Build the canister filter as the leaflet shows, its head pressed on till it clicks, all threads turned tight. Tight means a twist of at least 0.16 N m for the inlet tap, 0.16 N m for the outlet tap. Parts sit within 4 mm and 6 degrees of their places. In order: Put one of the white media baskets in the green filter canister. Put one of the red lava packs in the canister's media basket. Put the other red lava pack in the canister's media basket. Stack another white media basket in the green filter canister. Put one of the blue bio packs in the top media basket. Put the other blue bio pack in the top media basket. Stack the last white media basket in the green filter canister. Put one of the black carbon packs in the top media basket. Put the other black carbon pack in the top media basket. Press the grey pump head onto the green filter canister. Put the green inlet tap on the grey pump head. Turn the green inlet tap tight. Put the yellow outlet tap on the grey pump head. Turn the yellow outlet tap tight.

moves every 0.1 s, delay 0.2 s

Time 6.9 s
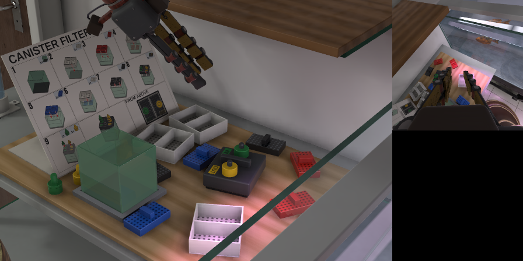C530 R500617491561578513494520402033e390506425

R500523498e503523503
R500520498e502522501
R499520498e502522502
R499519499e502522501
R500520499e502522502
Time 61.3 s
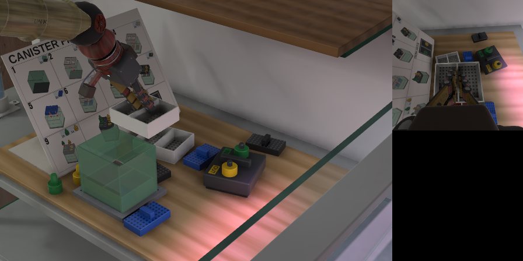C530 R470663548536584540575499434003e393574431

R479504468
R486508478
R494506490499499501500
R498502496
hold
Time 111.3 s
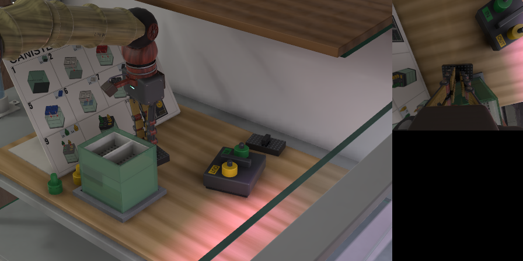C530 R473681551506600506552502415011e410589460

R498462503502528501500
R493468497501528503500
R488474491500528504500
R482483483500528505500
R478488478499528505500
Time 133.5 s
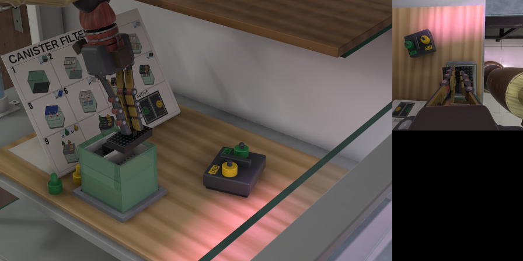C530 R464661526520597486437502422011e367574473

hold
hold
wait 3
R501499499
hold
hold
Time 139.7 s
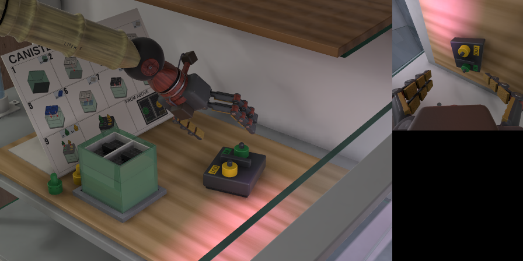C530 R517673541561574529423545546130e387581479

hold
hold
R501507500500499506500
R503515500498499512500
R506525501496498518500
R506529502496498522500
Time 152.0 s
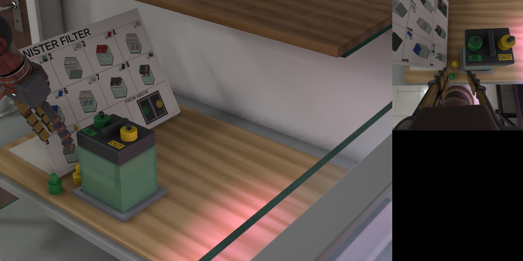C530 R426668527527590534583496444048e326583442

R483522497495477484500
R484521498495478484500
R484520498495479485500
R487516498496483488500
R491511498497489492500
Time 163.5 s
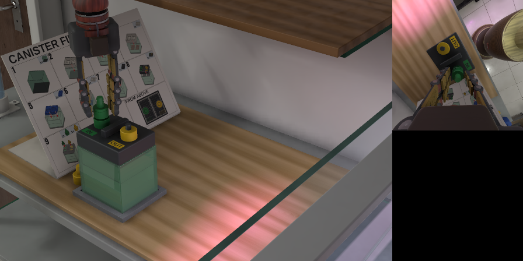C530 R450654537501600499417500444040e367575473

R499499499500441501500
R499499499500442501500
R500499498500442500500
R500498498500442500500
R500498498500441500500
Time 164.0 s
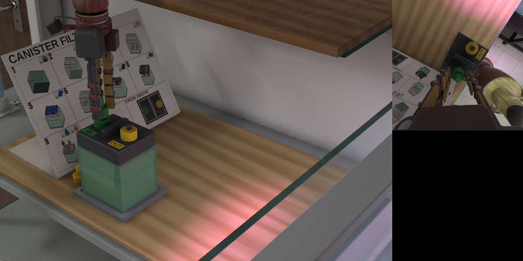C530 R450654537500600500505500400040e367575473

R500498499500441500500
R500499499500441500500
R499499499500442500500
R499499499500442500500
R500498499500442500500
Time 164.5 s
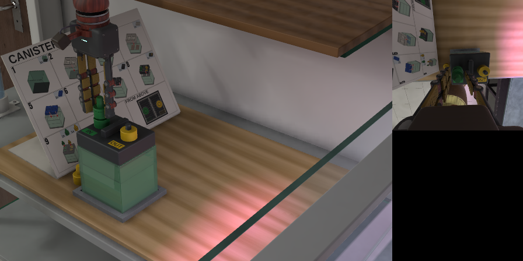C530 R450654537500600500583500444040e367575473

R500498498500441500500
R500499498500441500500
R500499498500441500500
R500498499500442500500
R500498499500442500500
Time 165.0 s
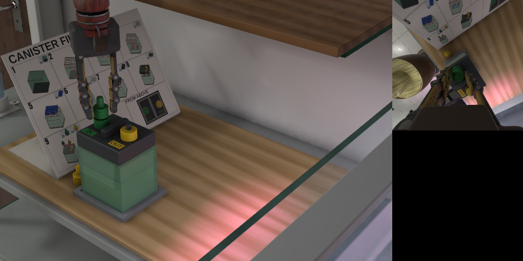C530 R450654536499600499586501550040e367575473

R499499499500442500500
R499499499501441500500
R500498498501443500500
R500498498500451500500
R500499498500461500500
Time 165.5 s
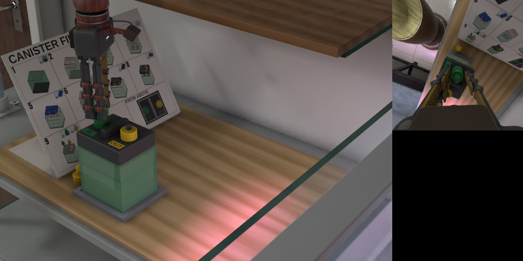C530 R450654537500600499502501600040e367575473

R499499499500477500500
hold
hold
R500498498500500500486
hold
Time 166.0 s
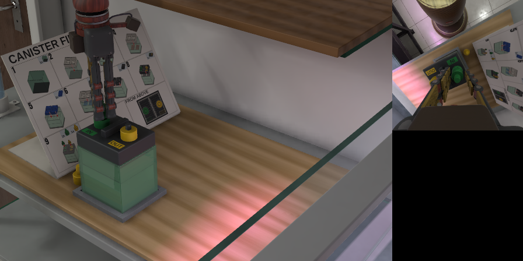C530 R450654537500600499457501590040e367575473

hold
R500499499
hold
hold
hold
hold
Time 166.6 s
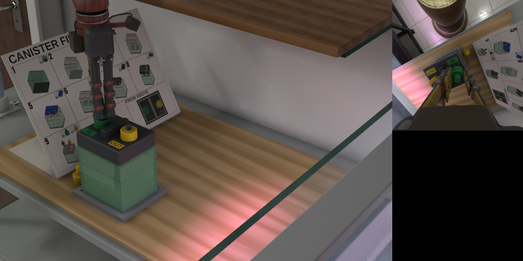C530 R450654537500600499457501590031e367575473

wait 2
R500499499500516500500
R500499499501534500500
R500499499501548500500
R500499499500554499500
R500499499500557500500
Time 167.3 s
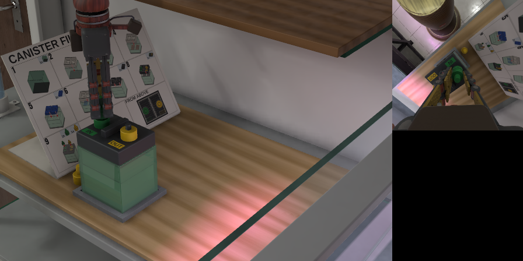C530 R450654537500600499495501600030e367575473

R500498499500558500500
R499498499500559500500
R499498499500559500500
R499498499501559500500
R499498499501559500500
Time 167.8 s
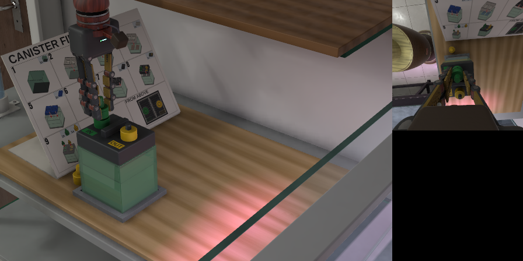C530 R450654537500600499582501557030e367575473

R499498499500558500500
R499498499500558500500
R499498499500559500500
R499498499501559500500
R499498499501559500500
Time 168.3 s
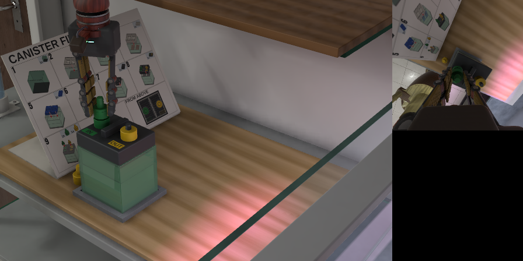C530 R450654536500600499592500460030e367575473

R499498499500559500500
R499498499500559500500
R499498499500558500500
R499498499500558499500
R499498500500559499500
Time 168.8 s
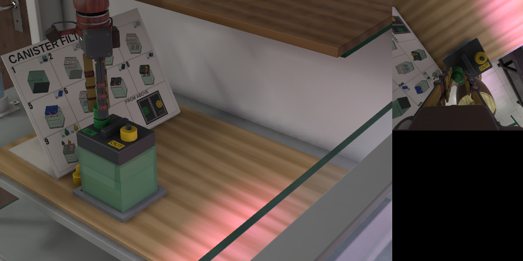C530 R450654536500600499513500401030e367575473

R500498500501559500500
R500498499501559500500
R500498499501558500500
R500498499500558499500
R500497499500559499500
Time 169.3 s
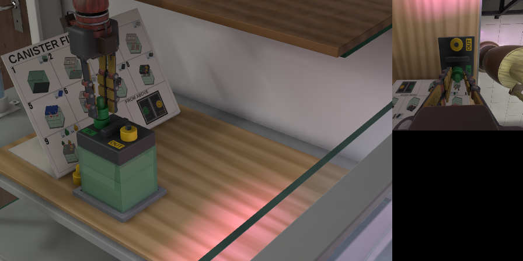C530 R450654536500600499422499437030e367575473

R500497499501559499500
R500497499501559499500
R500497499501557499500
R500497499500549499500
R500497499500539499500
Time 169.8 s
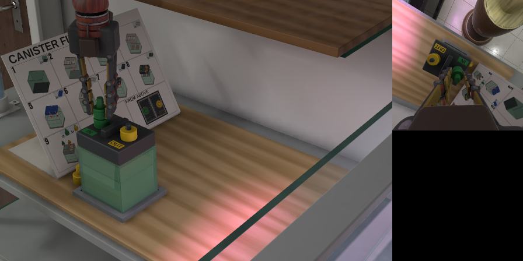C530 R450655536500600499406500533030e367575473

R500497499500523500500
R500497499500509499510
hold
hold
hold
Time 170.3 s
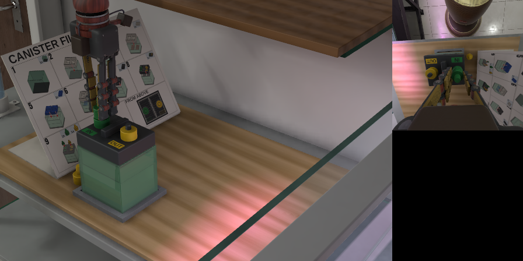C530 R450655537500600499424501565030e367575473

R500497498500500500500
hold
R500499498500497500500
R499499499500484500500
R499499499500468500500
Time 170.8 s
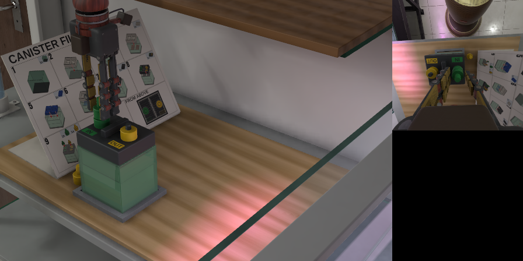C530 R450654536500600499423501564041e367575473

R499499499500454500500
R500499498500446500500
R500499498500442500500
R500499498500442500500
R500498499500442500500
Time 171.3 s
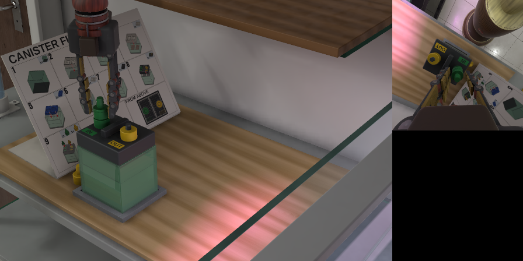C530 R450654537501600499400500492041e367575473

R500498499500441500500
R500498498500441500500
R500499498500442500500
R499499498500442500500
R499499499499441500500
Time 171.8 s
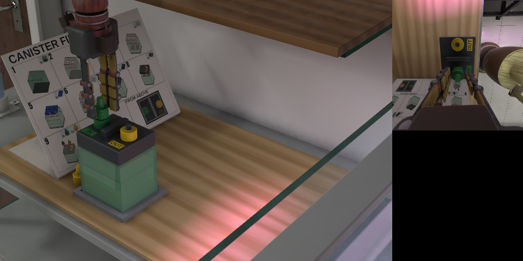C530 R450654536500600500455500411041e367575473

R500498499499441500500
R500498499500442500500
R500499498500442500500
R499499498500441500500
R500498499500441500500
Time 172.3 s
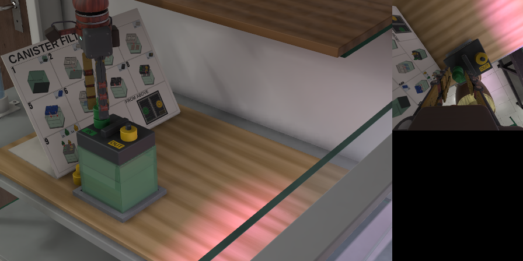C530 R450654537500600500553500415041e367575473

R500498499500442500500
R500499499500442500500
R499499498500441500500
R500498498500441500500
R500498498500442500500
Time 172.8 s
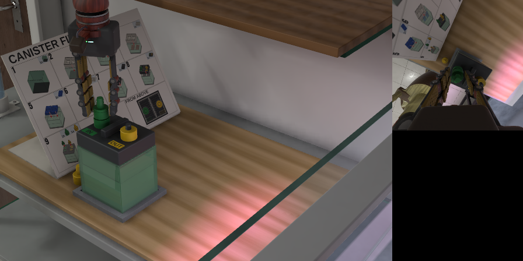C530 R450654537500600500600500501041e367575473

R500499499500442500500
R500499499500441500500
R500499499500441499500
R499498499500442499500
R499498498500442500500
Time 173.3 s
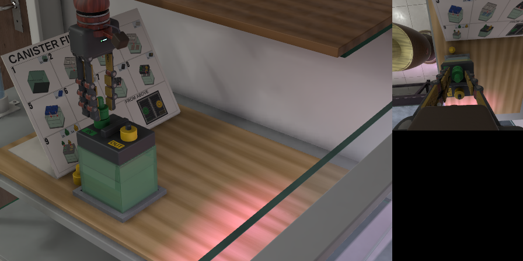C530 R451654537500600499551501586041e367575473

R500498498500443500500
R500499498500450500500
R500499499500461500500
R499498499500478500500
R500498499500492500500
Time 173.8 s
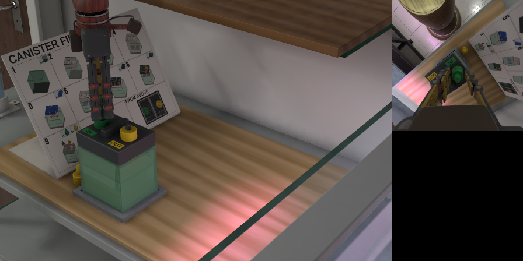C530 R450654537500600499464501593041e367575473

hold
R500499498500500500486
hold
hold
hold
hold
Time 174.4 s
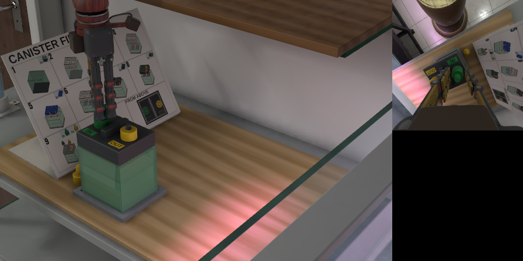C530 R450654537500600499457501590040e367575473

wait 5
R500498498
hold
hold
R500498498500516500500
R500498498500533500500
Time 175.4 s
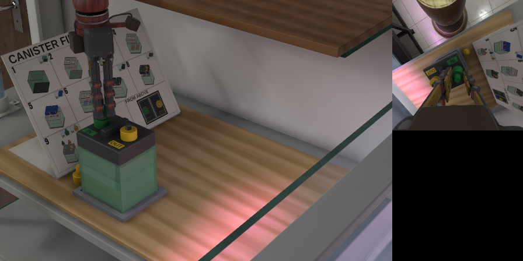C530 R450654537500600499457501590030e367575473

R500498498501547500500
R500498498501554500500
R500498498500558500500
R500498498500559500500
R499498498500558500500
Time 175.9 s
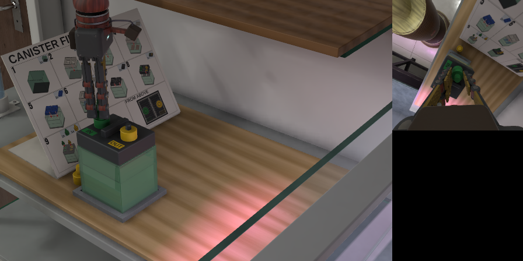C530 R450654537500600499534501594030e367575473

R499498498500558500500
R499498498500559500500
R499498498500559500500
R499498498500559500500
R499498498500558500500
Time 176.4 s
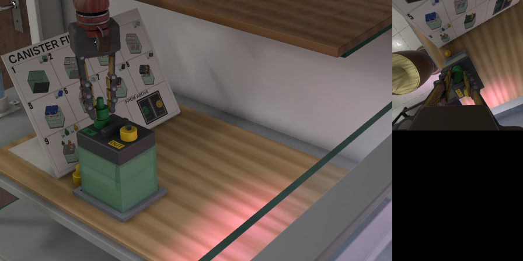C530 R450654536500600499598500520030e367575473

R499498498500558500500
R499498498500559500500
R499498498500559500500
R500498498500559500500
R500497498500558500500
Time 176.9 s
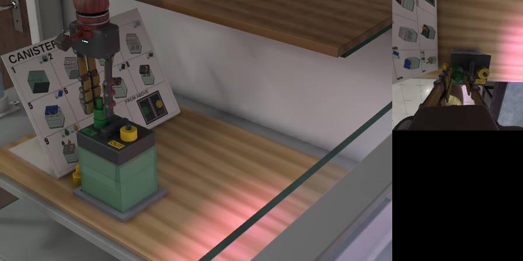C530 R450654536500600500568500426030e367575473

R500497498500558499500
R500497498500558499500
R500497499500559500500
R500497499500559500500
R500497498500559500500
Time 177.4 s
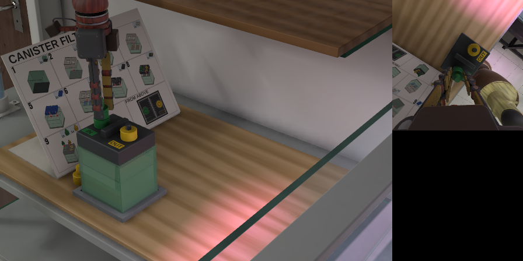C530 R450655536500600499473499404030e367575473

R500497498501559499500
R500497498500559499500
R500497498500558499500
R500497498500558500500
R500497498501559500500
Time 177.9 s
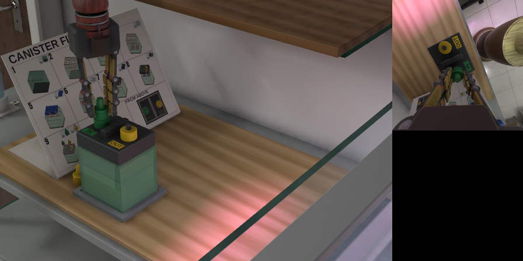C530 R450655536500600499404500473030e367575473

R500497498500557499500
R500497498500549499500
R500497498500539500500
R500497498500523500500
R500497498500509499510
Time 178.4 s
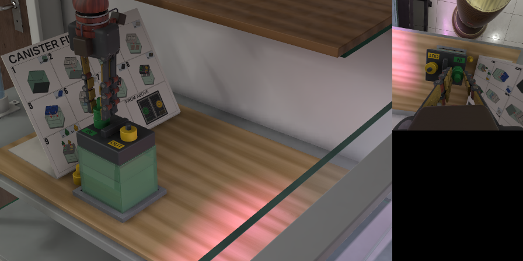C530 R450655536500600499419500559030e367575473

hold
hold
hold
hold
hold
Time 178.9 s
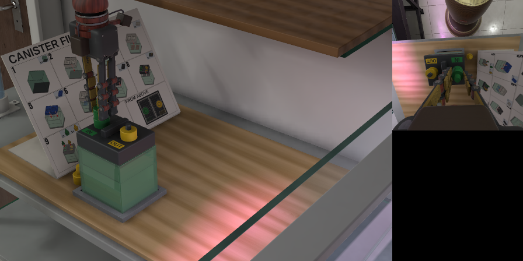C530 R450654536501600500424501565036e367575473

R500499499500497500500
R500499499500484500500
R500499499500469500500
R499499498500454500500
R499499498500446500500
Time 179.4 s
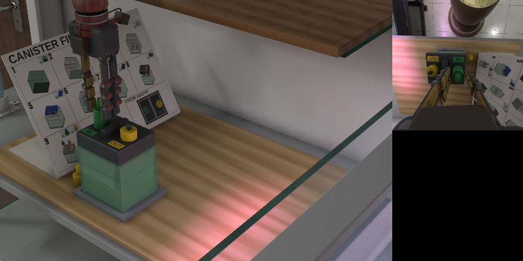C530 R450654536501600499412501548041e367575473

R500498498500443500500
R500498499499442500500
R500499499499442500500
R499499499500442500500
R500499498500442501500
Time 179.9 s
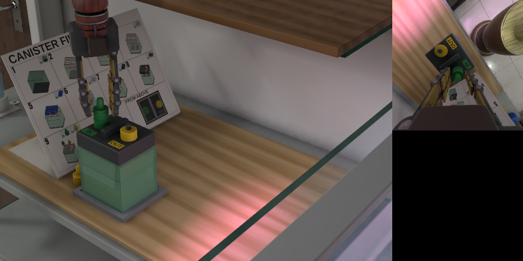C530 R450654536501600499411500453041e367575473

R500498498500442500500
R500498499500442500500
R499498499500443500500
R500498498500451500500
R500499498500462500500
